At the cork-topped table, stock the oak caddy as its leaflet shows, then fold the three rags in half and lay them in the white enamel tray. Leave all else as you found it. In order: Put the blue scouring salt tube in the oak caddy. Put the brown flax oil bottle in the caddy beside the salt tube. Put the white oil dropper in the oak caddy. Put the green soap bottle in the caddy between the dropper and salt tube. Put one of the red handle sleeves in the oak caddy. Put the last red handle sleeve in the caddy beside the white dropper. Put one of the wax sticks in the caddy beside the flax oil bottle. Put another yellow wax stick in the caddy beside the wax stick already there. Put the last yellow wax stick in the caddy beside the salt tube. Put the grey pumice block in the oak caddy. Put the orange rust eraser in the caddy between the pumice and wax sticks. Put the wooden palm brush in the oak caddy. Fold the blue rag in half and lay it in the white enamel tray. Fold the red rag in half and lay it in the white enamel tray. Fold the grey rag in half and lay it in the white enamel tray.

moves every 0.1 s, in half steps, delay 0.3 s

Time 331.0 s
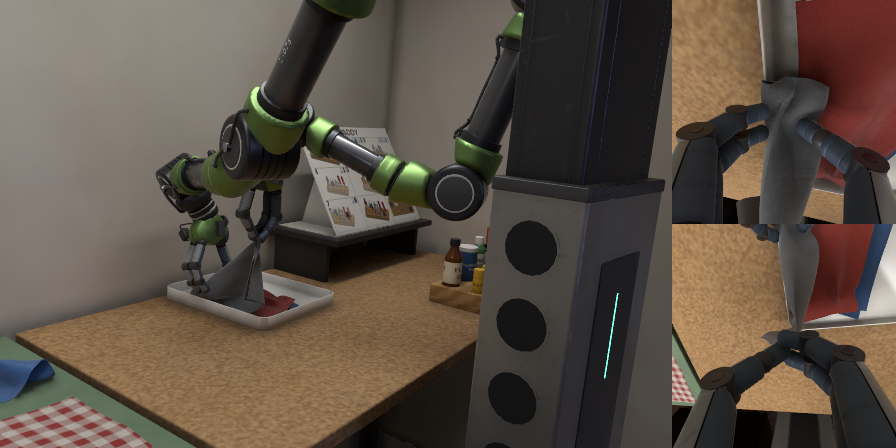C511 R466562526491599489561514578000t500497641i512503643m488506645e560534518 L441595546510595472563516576022t500519643i512480645m488480645e473517479

Lt500494499i500505499m500505499
Lt500495499i500505499m500505499
Lt500496499i500504499m500504499
Lt500499500i500502500m500502500
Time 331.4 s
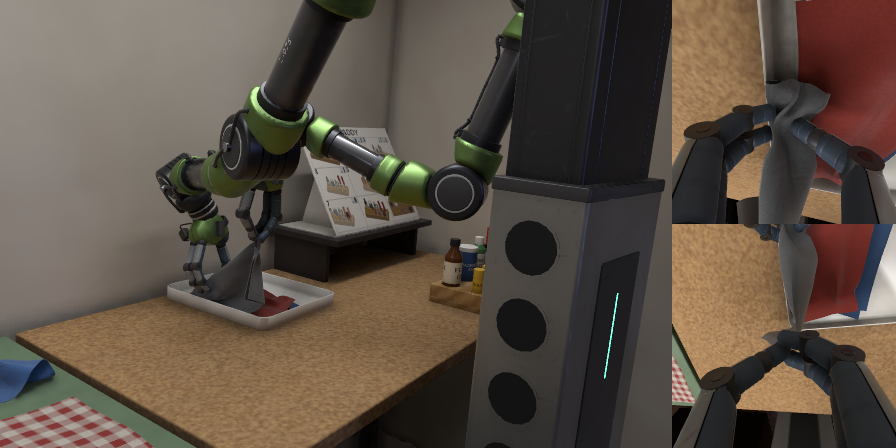C511 R466562526491599489561514578000t500497641i512503643m488506645e560534518 L441595546510595472563516576010t500513642i512486644m488486645e473517479

Lt500502501i500500501m500500501
Lt500503503i500498502m500498502
Lt500504502m500497501
Lt500503502i500498501m500498501
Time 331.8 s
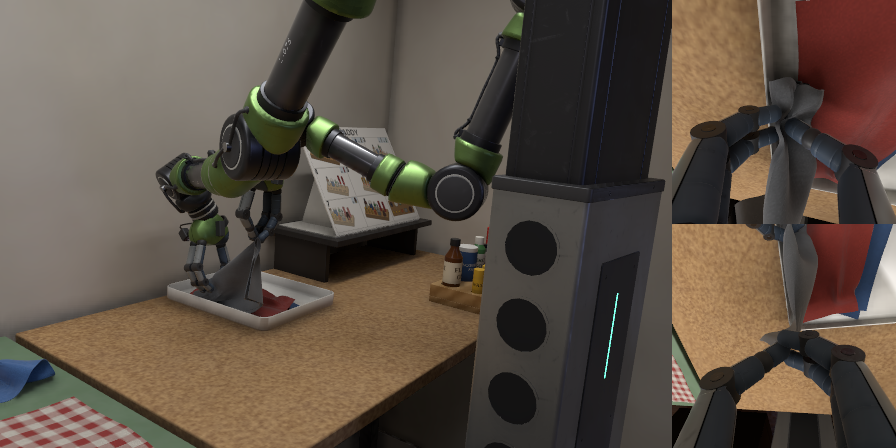C511 R466562526491599489561514578000t500497641i512503643m488506645e560534518 L441595546510595472563516576003t500510642i512489644m488490644e473517479

hold
hold
hold
Lt500501501i500499501
Lm500499501
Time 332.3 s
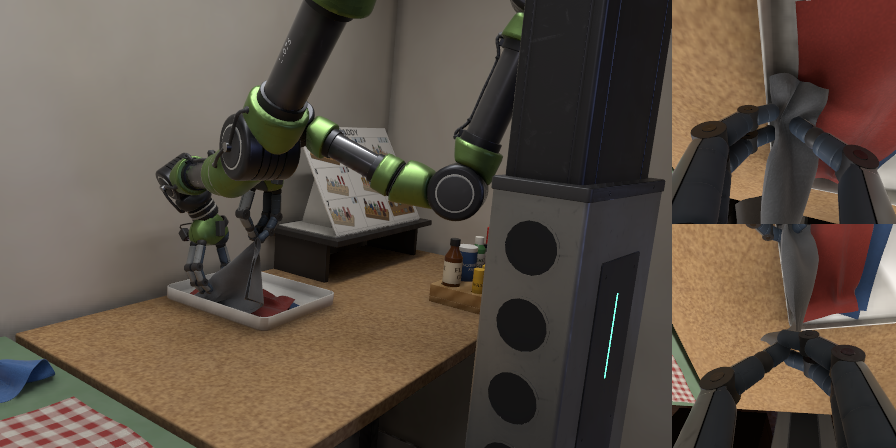C511 R466562526491599489561514578000t500497641i512503643m488506645e560534518 L441595546510595472563516576010t500514645i512487646m488487646e473517479

hold
hold
Li500501500m500501500
Lt500499500
hold
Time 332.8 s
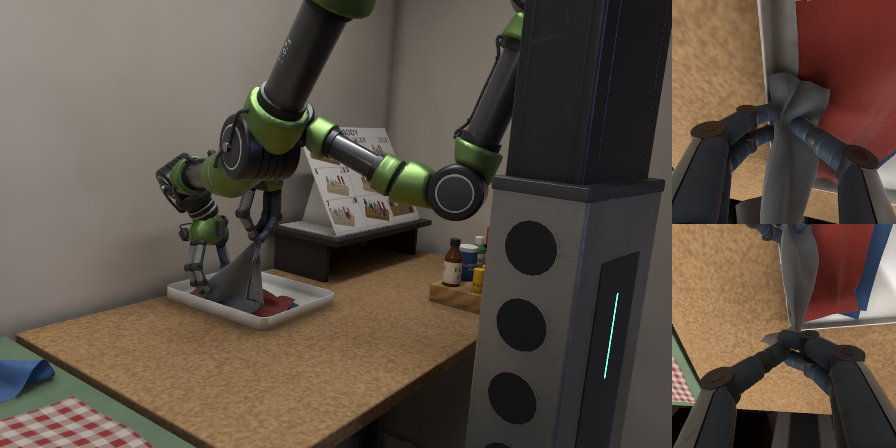C511 R466562526491599489561514578000t500497641i512503643m488506645e560534518 L441595546510595472563516576013t500515646i512486647m488486647e473517479

hold
Lm500501500
hold
hold
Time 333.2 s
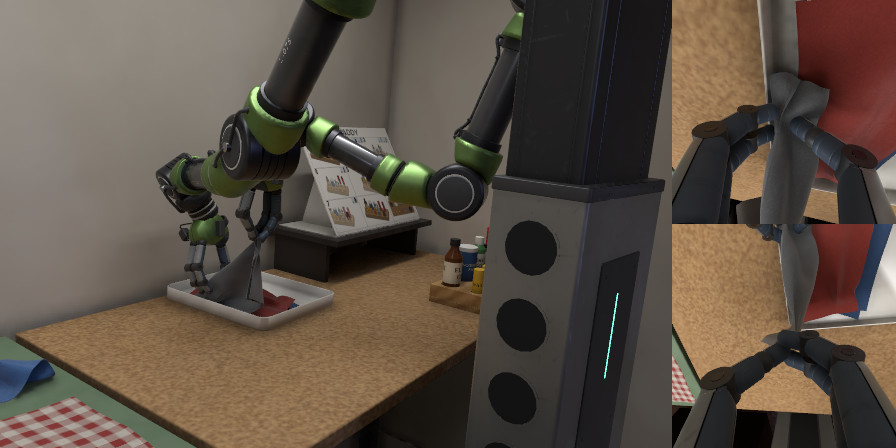C511 R466562526491599489561514578000t500497641i512503643m488506645e560534518 L441595546510595472563516576010t500514646i512487647m488487647e473517479

Lt500497500i500503500m500503500
Lt500494498i500504499m500504499
Lt500488495i500509497m500509497
Lt500487494i500510496m500510496
Lt500489495i500509496m500509496
Lt500486493i500512495m500512495
Lm500512494
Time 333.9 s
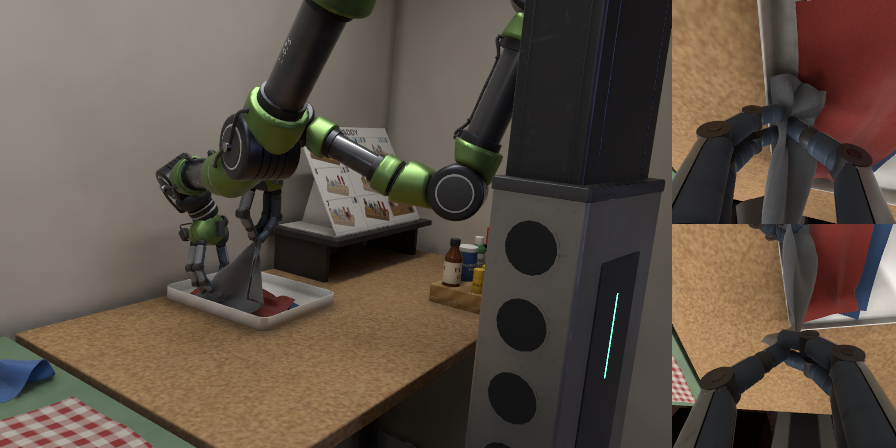C511 R466562526491599489561514578000t500497641i512503643m488506645e560534518 L441595546510595472563516576000t500506643i512492645m488493645e473517479

Lt500486492m500513494
Li500512494
hold
hold
hold
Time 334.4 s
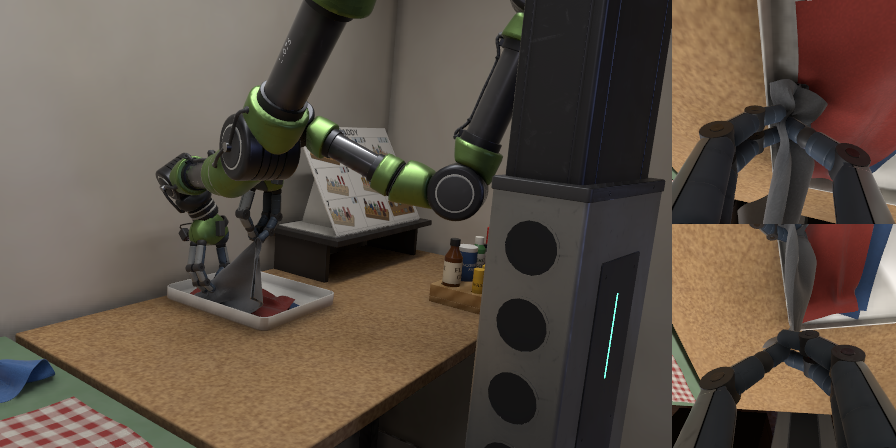C511 R466562526491599489561514578000t500497641i512503643m488506645e560534518 L441595546510595472563516576000t500506642i512493645m488493645e473517479

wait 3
L501496501501500501500
L500494503504500501500
R503498500 L496490504506500503500
L493484504507500504500
R501498499501500499500 L490476507510500507500
L487470510511502509500
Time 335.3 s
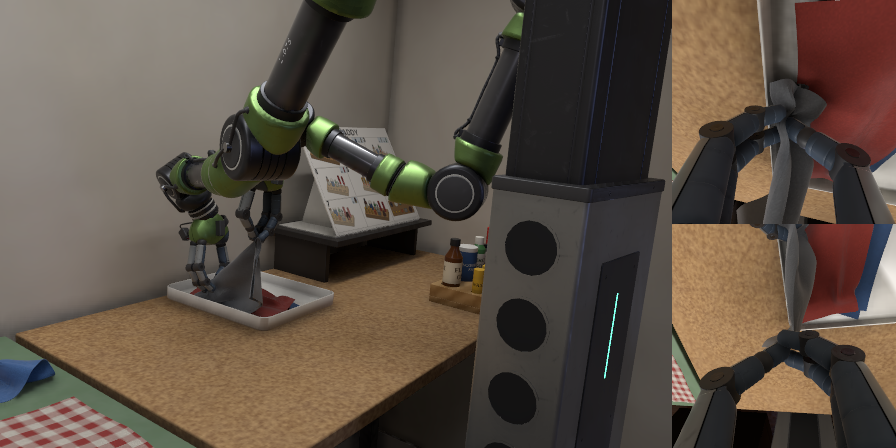C511 R466562526491599489561514578000t500497641i512503643m488506645e560534518 L441594546510596473563515576000t500506642i512493645m488494645e473517479

R501498499504500499500 L484466513513502510500
L483464511513502510500
R501498499504502499500 L484464510513502510500
L487462510514500511500
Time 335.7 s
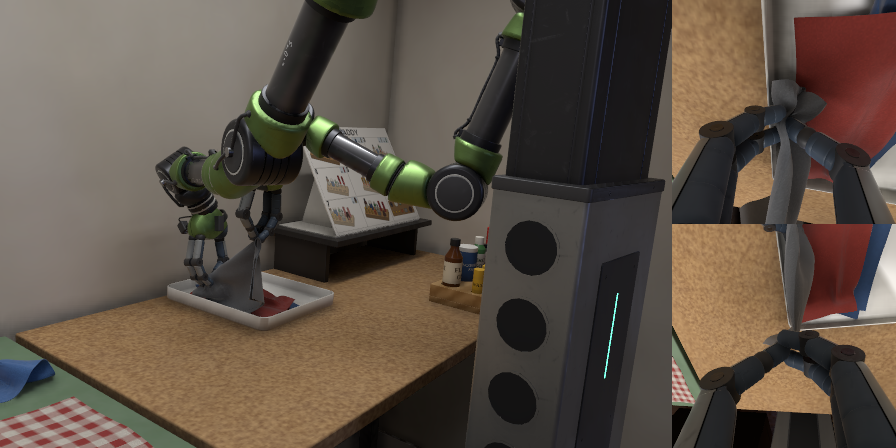C511 R466562526492599490561513578000t500497641i512503643m488506645e559534518 L439591548506597478563514576000t500506642i512493645m488494645e474519477

L489462508513500513500
R501500499503500500500 L489462508513500513500
L489462508513502510500
R501500499504500499500 L490462507513502510500
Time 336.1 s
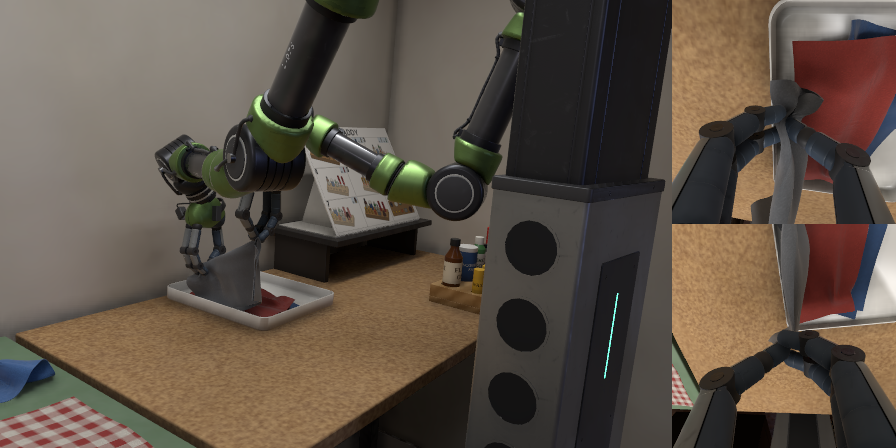C511 R466561526492599492562511578000t500497641i512503643m488506645e559534518 L436585550500599485563512577000t500506642i512493645m488493645e476522474

L491462506513502510500
R501498499504500499500 L494460506514500511500
L494458506514500511500
L496460504514500511500
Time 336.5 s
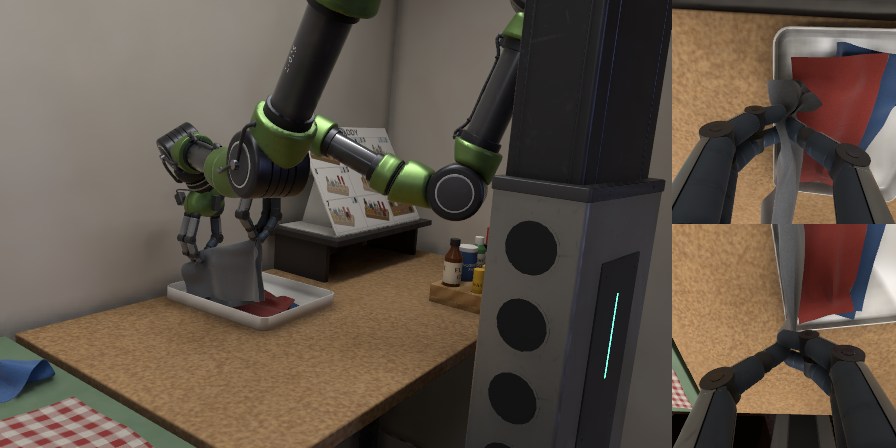C511 R466562526493600493562510578000t500497641i512503643m488506645e559534517 L434579552494599492563510577000t500506642i512493645m488493645e477523472

R503498497501500499500 L497460503513500510500
R501498499503500497500 L497458503513500510500i500512495
R501498499504500499500 L499458501513500510500
L500460500513502510500
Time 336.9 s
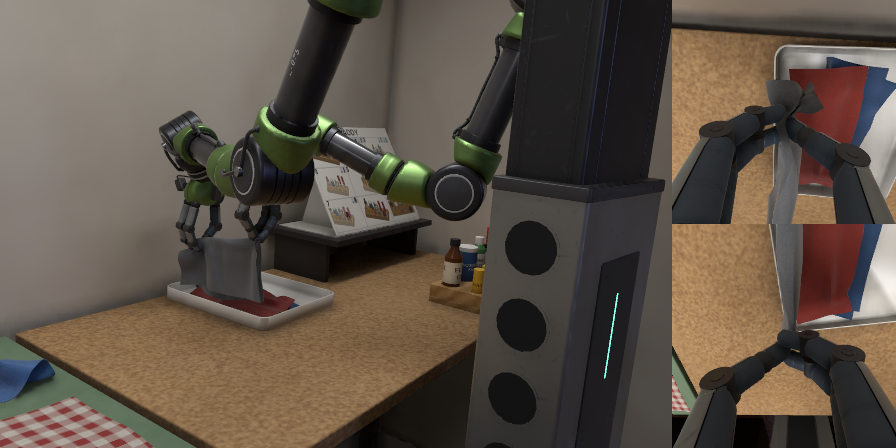C511 R466562526493600495562508578000t500497641i512503643m488506645e559534517 L433572553486599501562508578000t500506642i512493645m488493645e479525469

R501498499503500500500 L500464500513502510500
L501468499510500510500
R501500499501500499500 L501478499
L501484499504500504500
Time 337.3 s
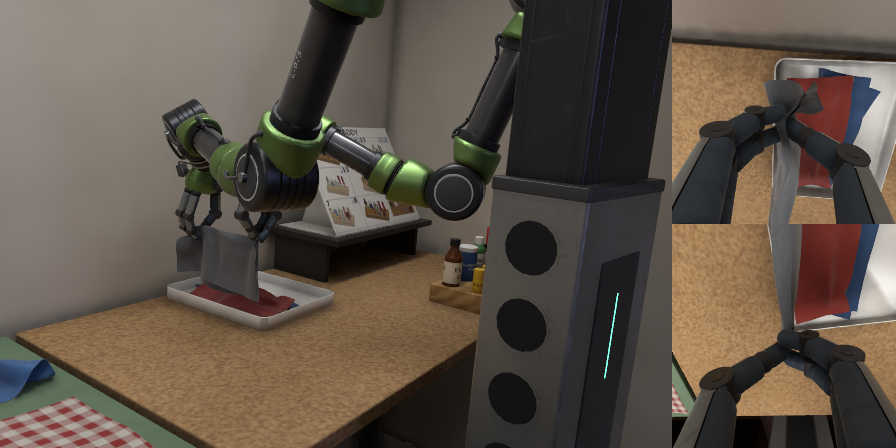C511 R466561526494600497562506578000t500497641i512503643m488506645e559534517 L432566553482598507562506578000t500506642i512493645m488493645e481527466

L501490499
hold
hold
hold
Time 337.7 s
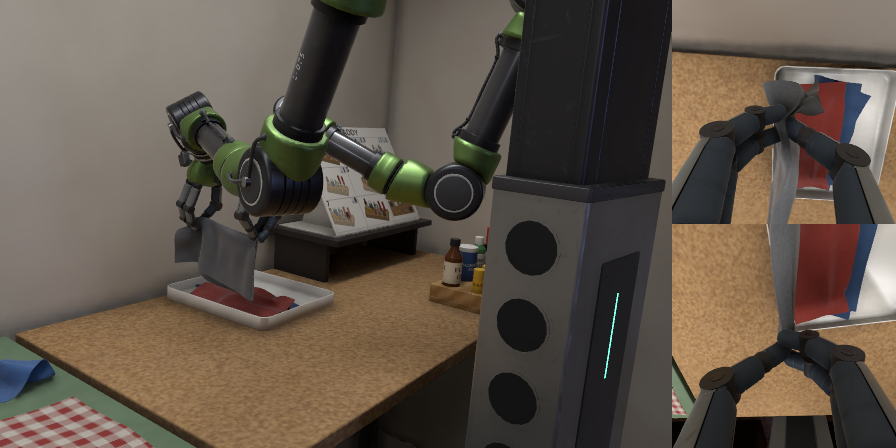C511 R466562526495600497562505578000t500497641i512503643m488506645e558533517 L432563553478597511562505578000t500506642i512493645m488493645e482528465

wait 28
R503500500 L503500500
R504500501 L504504501
R506504503 L506510503
R508508506500500503500 L507516504500500503500
R511512509 L510522507500500506500
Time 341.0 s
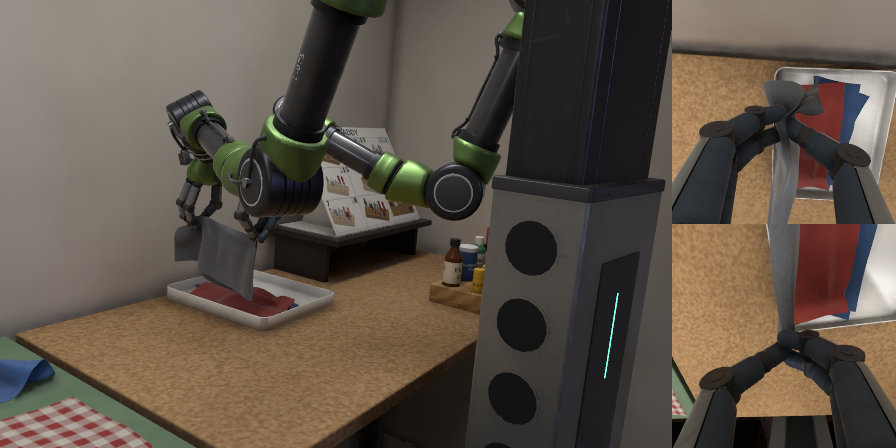C511 R466562526495600497562505578000t500497641i512503643m488506645e559534517 L432563553478597511562505578000t500506642i512493645m488493645e482528465

R514514511500500503500 L513526513
R515514513500500503500 L515528516500500506500
R517514514 L517528517500500506500
R518516519499500504500 L517528517500500506500
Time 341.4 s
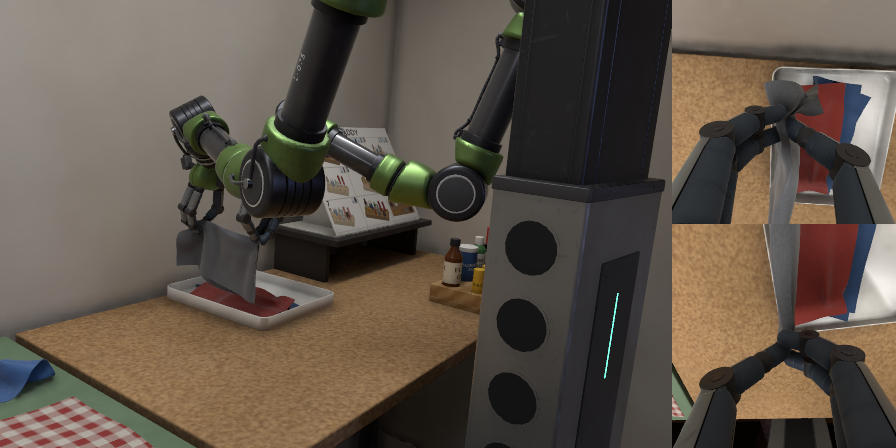C511 R467564528494600497562506578000t500497641i512503643m488506645e560534517 L433566555476596511562507578000t500506642i512493645m488493645e483528465

R520516520 L518526519497500506500
R521518521497500506500 L521524521497500506500
R522518523496500504500 L522520523497500506500
R522518526496500504500 L521518524497500506500
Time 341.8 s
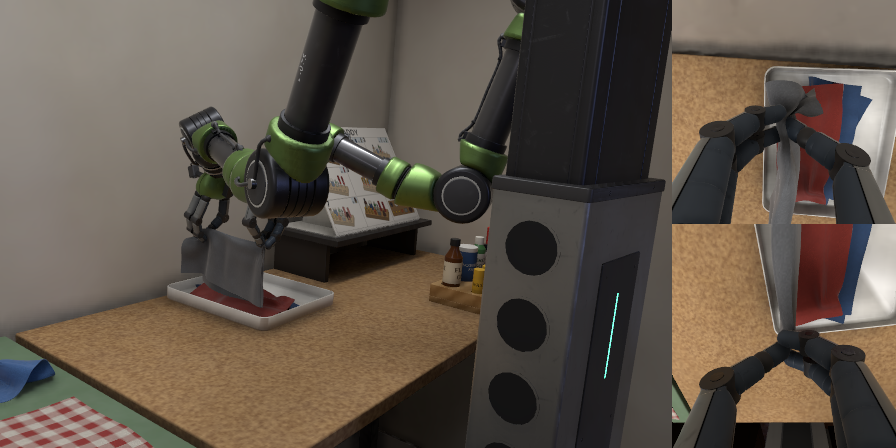C511 R470566531492600497562508578000t500497641i512503643m488506645e563535517 L435571558473596510562509578000t500506642i512493645m488493645e485528466

R524516527496500504500 L522516526
R524516527496500504500 L522516526496500504500
R522514526496500504500 L522514526
R522516526496500504500 L522514526496500504500
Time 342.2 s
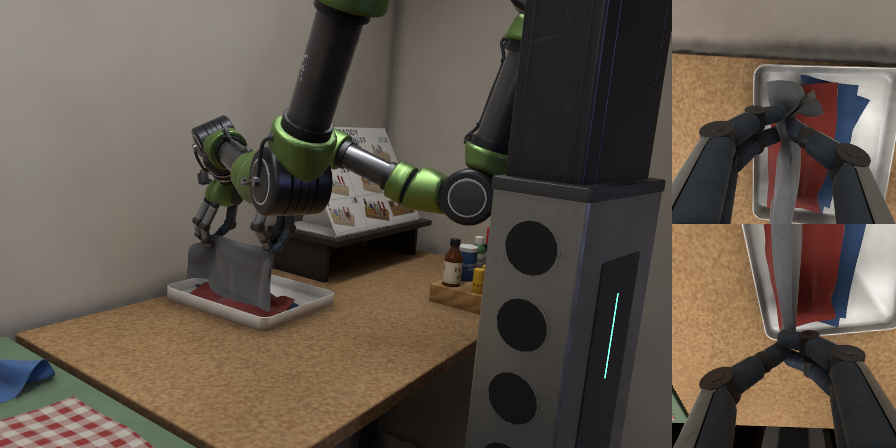C511 R473569535490599494562511578000t500497641i512503643m488506645e567535517 L438574562470595508561512578000t500506642i512493645m488493645e486528468

R522516526496500504500 L522514526497500506500
R524516527496500504500 L522516526497500506500
R522514526496500504500 L522514526
R520512523496500504500 L521512521497500503500
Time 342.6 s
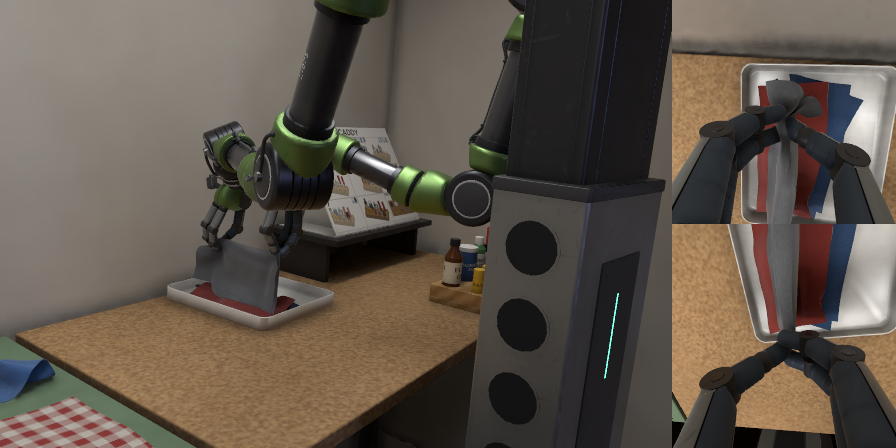C511 R477572540487599491561515577000t500497641i512503643m488506645e569536517 L442577567468595506561516578000t500506642i512493645m488493645e487526472

R518510519 L517510517497500503500
R513508513 L511508511
R508506509499500501500 L508504509
hold
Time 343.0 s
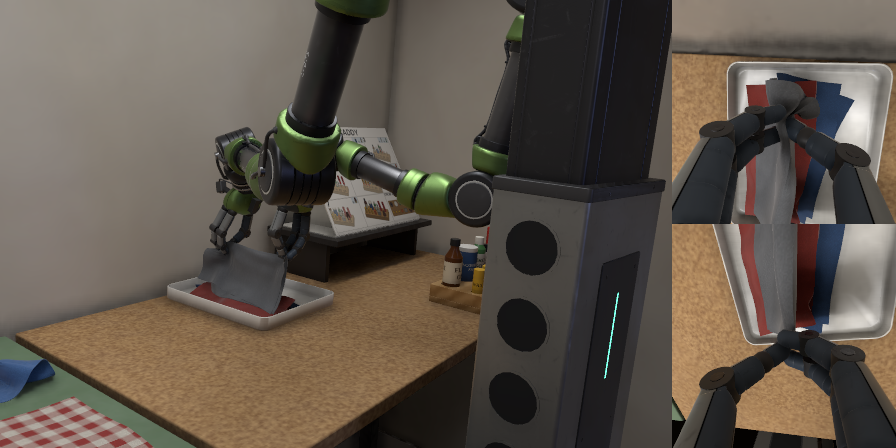C511 R480574544485598489561518577000t500497641i512503643m488506645e571536517 L445580570466594504560518578000t500506642i512493645m488493645e488525475

R503500500
hold
hold
hold
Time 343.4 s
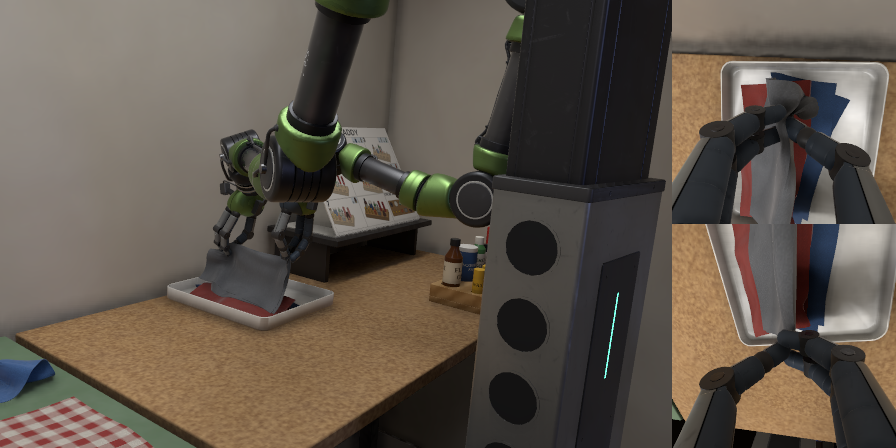C511 R481575545484598488561519577000t500497641i512503643m488506645e572536518 L446580572466594504560519577000t500506642i512493645m488493645e488524476

hold
R503500500 L501500499
R504502501 L503502500499500501500
R506508506499500501500 L506506503
R507514507497500503500 L507510507497500503500
R511520511496500504500 L510514510
R514526514496500504500 L513518513497502503500
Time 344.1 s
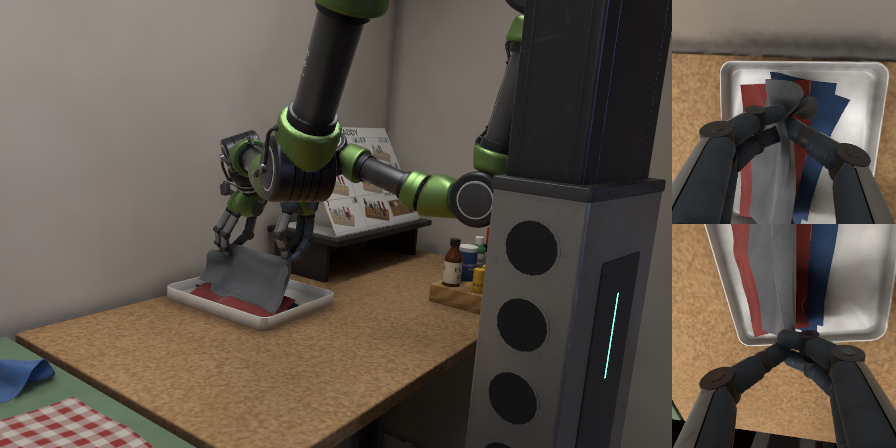C511 R481576545484598488561519577000t500497641i512503643m488506645e572536518 L446581572466594503560519577000t500506642i512493645m488493645e488524476

R517528517496500504500 L515520516496502504500
R515528519496500504500 L515522516496500504500
R517530517496500504500 L515522516496500504500
R515530519494500506500 L514522517496500504500
